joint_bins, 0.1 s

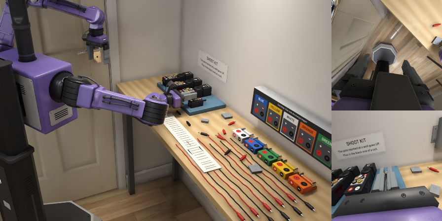R joints 68 66 86 105 -47 85 86, 635 -411 84, 88 -48 -1, -48 -88 0, 9. L joints 154 6 45 95 0 -85 74, 440 20 227, 0 0 -100, 0 -100 0, 94. Torso joints 651. Base. Camera -684 -1182 823, 72 51 -48, 58 -81 1

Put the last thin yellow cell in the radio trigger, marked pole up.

128 128 128 128 128 128 127 65 128 128 128 128 128 128 128 255 128 128 128 128
